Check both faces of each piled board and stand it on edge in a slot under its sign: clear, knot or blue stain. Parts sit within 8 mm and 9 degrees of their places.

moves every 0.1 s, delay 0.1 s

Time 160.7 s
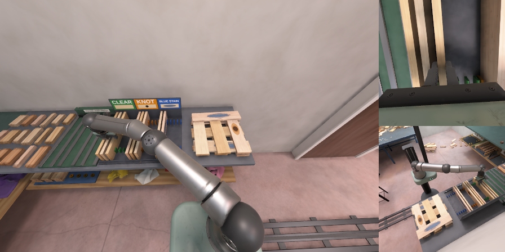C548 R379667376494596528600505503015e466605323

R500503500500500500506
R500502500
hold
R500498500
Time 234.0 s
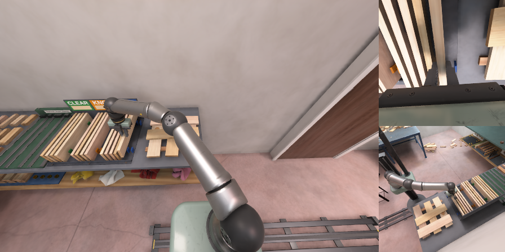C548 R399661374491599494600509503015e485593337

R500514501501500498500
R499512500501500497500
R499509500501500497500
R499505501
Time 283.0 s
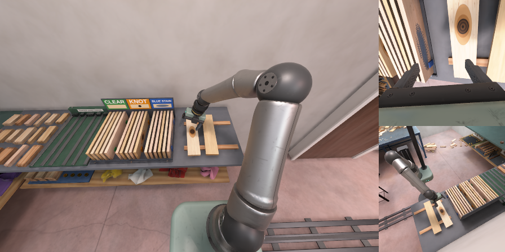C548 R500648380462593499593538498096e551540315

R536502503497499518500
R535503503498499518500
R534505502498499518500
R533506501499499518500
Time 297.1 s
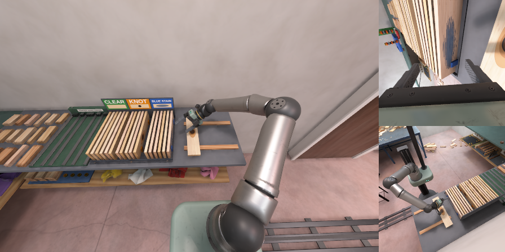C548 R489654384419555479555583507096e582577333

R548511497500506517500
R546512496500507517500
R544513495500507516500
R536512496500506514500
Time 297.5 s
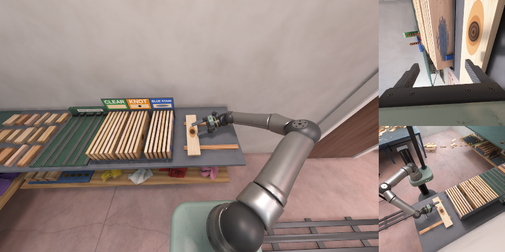C548 R510658382406532487532595502096e604594322

R527510497500505511500
R517507498500504506500
R509504498499502503500
R503502499
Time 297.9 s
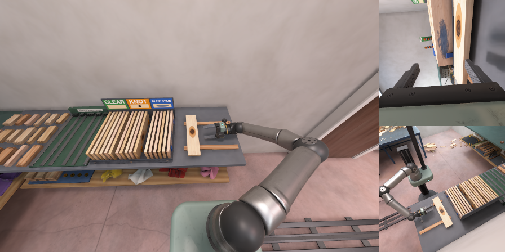C548 R523663381401516495516599501096e613607313

hold
hold
hold
R499503500
R496508500
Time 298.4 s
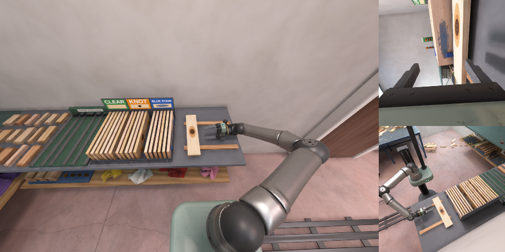C548 R524663381401515495515599500096e614608313

R489515500
R482520499
R477515498
R476506498
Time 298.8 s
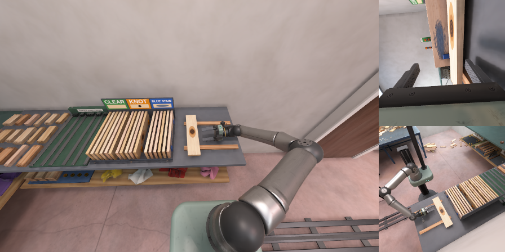C548 R521668381401514495514599500096e612612316

R480501499
R485501500
R489501500
R493501499
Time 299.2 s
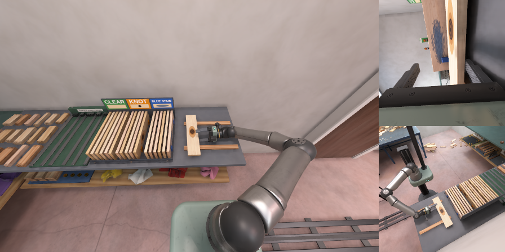C548 R511671380401515495515599500096e610614319

R497500499
hold
R499500500
R500500500500500501460
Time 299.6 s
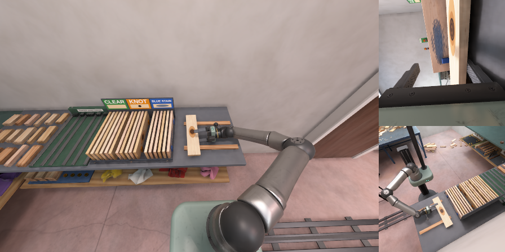C548 R509671380401515495515599500096e610614319

hold
R500500500
hold
R500502500500500496486
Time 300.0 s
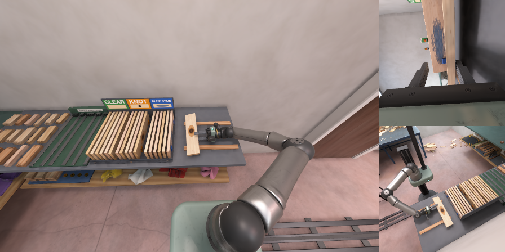C548 R509671380401514495514599500056e610614319

R500505500501500490500
R500507500501500485487e494471504
R500508500501500484500
R500506500501500488500
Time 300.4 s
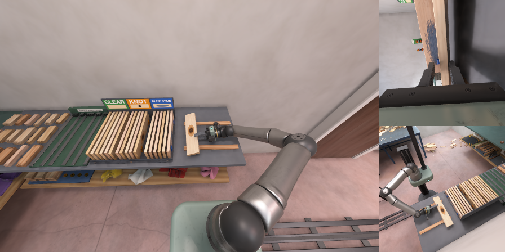C548 R509673380404527495527596501029e608607320

R501502501500500494500
R501500500
hold
R500500500500500500471
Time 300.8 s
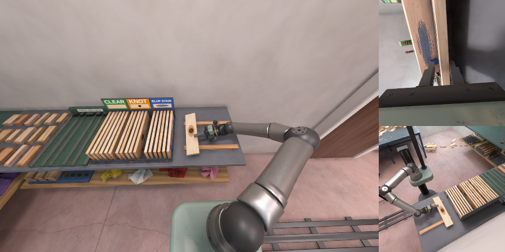C548 R509674380408538496538592501029e606600322

hold
hold
hold
hold
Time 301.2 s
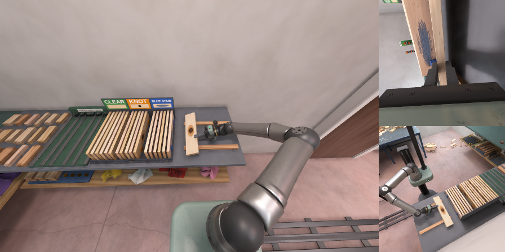C548 R509674380407538496538593501015e606600322

hold
R499496500500500497500
R498489500501500494500
R495478499501500490500
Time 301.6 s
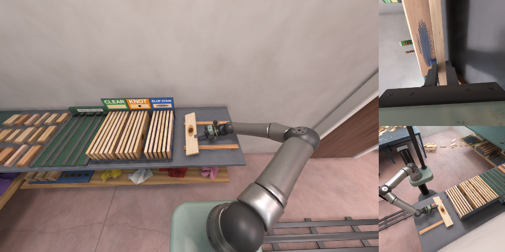C548 R509674380408539496539592501015e605599322

R493469498501500487500
R488465498502499484500
R483466496502499482500
R476469494501500481500
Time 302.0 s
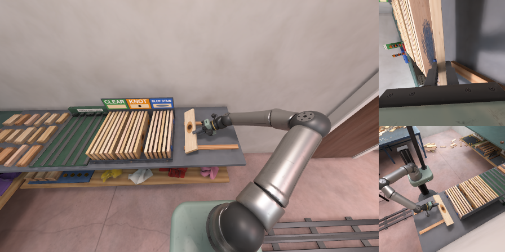C548 R506662379418556496556583502015e596576321

R471471493501500482500
R465475491502499482500
R461480490502499482500
R458484489502500483500
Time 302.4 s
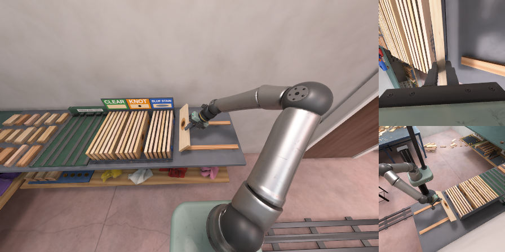C548 R493649376437578497578563503015e572550318

R459488489502500484500
R460491489501499486500
R460494490501499487500
R461496490501500487500
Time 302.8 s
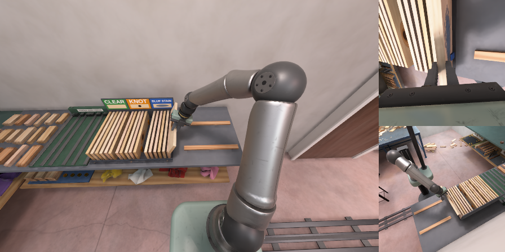C548 R478644372456590498590544504015e545539315

R460497489502500487500
R458498488502500487500
R458499488501499487500
R458499489501499486500
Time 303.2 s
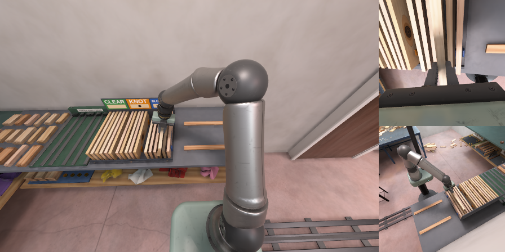C548 R458643367478597499597522504015e525538313

R460499490502500486500e459514504
R470500492502500489500e469513504
R482500495501500493500e479509502
R493499498e489504500
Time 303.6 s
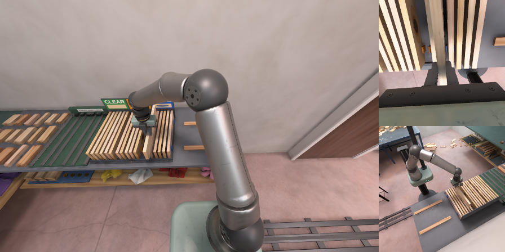C548 R441643363498600500600502505015e508543314

R498499499
hold
hold
R495497504
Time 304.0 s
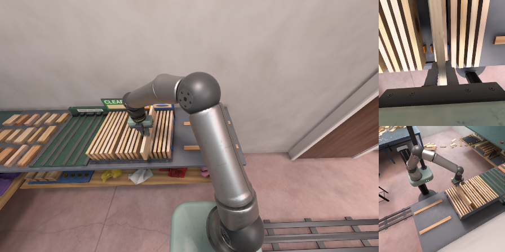C548 R439643362500600500600500505015e505544314

R490495509500501502500
R481497518500501505500
R474501525500501507500
R477514525500501506500
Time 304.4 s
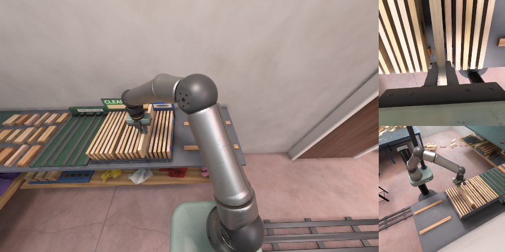C548 R435642366497600500600503504015e503547317

R484527520500501504500
R492533513
R498533507501500501500
R500528503
